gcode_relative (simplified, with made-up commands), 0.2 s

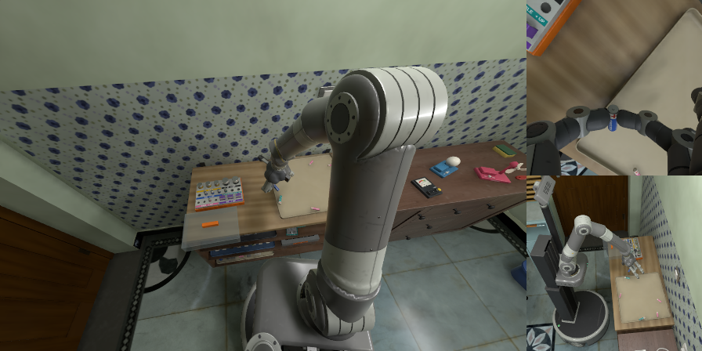R 518 146 959, 17 7 -98, 78 -62 9, 7, tips 0 -17 158, 30 106 171, 0 13 160, -30 107 170. Base. Camera 16 162 1651, 62 4 -78, 7 -100 0

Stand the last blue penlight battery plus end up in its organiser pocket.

G91 G1 X-5.6 Y45.0 Z5.4 A3.6 B-2.1 C4.8 S0.0
M100 (ring) 0.0 -1.8 0.6
